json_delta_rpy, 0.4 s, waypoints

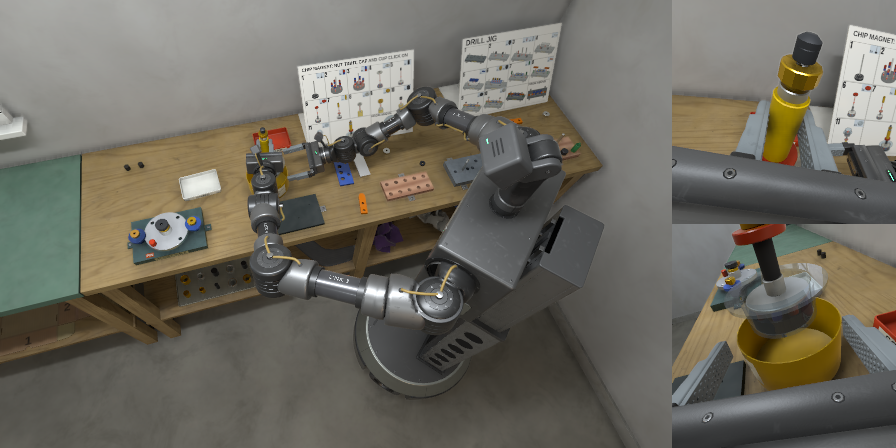R 715 -47 110, 70 68 -21, 70 -72 0, 110. L 765 5 240, 63 -75 -21, -77 -64 -3, 28. Base. Camera 147 602 1244, 23 -42 -88, -84 -55 4

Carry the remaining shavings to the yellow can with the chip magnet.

{"right": {"position": {"x": 18.2, "y": 17.6, "z": -9.7}, "rotation": {"roll": 0.0, "pitch": -0.1, "yaw": 0.0}}, "left": {"position": {"x": -1.1, "y": -3.1, "z": -10.9}, "rotation": {"roll": -0.2, "pitch": -0.2, "yaw": 0.0}, "grip": 0.00}}
